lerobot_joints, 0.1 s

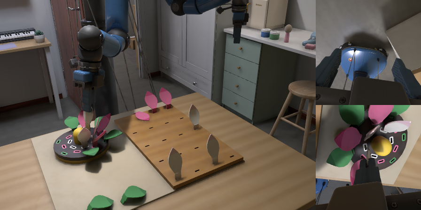R joints 86 7 106 -5 -101 -68, 87 -653 129, -8 -21 -97, -33 -92 23, 3. L joints -22 32 82 0 -113 21, 571 22 191, 0 0 -100, 0 -100 0, 94. Torso joints 747. Base. Camera 488 -1477 581, -18 87 -45, 98 19 -3
{"right_j1.pos": 86.4, "right_j2.pos": 7.4, "right_j3.pos": 105.8, "right_j4.pos": -5.4, "right_j5.pos": -101.2, "right_j6.pos": -68.2, "right_grip.pos": 3, "left_j1.pos": -21.5, "left_j2.pos": 31.6, "left_j3.pos": 81.9, "left_j4.pos": -0.1, "left_j5.pos": -113.4, "left_j6.pos": 21.5, "left_grip.pos": 100, "t1.pos": 746.7, "forward.pos": 0.0, "left.pos": 0.0, "turn_left.pos": 0.0}

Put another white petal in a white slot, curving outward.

{"right_j1.pos": 86.5, "right_j2.pos": 7.0, "right_j3.pos": 104.4, "right_j4.pos": -5.3, "right_j5.pos": -99.2, "right_j6.pos": -67.9, "right_grip.pos": 4, "left_j1.pos": -21.6, "left_j2.pos": 31.6, "left_j3.pos": 81.9, "left_j4.pos": -0.2, "left_j5.pos": -113.4, "left_j6.pos": 21.5, "left_grip.pos": 100, "t1.pos": 746.8, "forward.pos": 0.0, "left.pos": 0.0, "turn_left.pos": 0.0}
